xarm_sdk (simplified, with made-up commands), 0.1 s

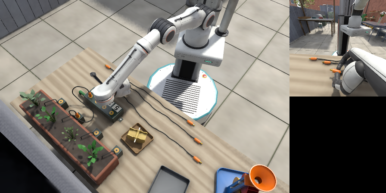R 495 -402 25, -33 -42 -85, -78 63 -1, 1, tips 25 50 154, 26 81 157, 9 63 90, -14 59 80, -31 59 73. Base. Camera 1199 -40 1086, -53 -13 -83, -26 96 1
arm.set_servo_cartesian([494.9, -401.8, 24.9, -179.5, -32.3, -129.1])
arm.set_gripper_position(4)
arm.move_thumb(24.7, 49.9, 154.2)
arm.move_index(26.3, 80.8, 156.6)
arm.move_middle(9.4, 62.7, 90.0)
arm.move_ring(-14.4, 59.0, 80.4)
arm.move_little(-31.0, 59.0, 72.8)
base.move(0.0, 0.0, 0.0)

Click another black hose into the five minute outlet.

arm.set_servo_cartesian([497.5, -398.9, 28.7, -179.2, -31.8, -129.5])
arm.set_gripper_position(2)
arm.move_thumb(26.2, 59.4, 150.2)
arm.move_index(27.8, 71.3, 151.6)
arm.move_middle(9.4, 64.4, 89.6)
arm.move_ring(-14.4, 60.9, 79.5)
arm.move_little(-30.5, 59.1, 72.2)
base.move(0.0, -0.1, 0.0)
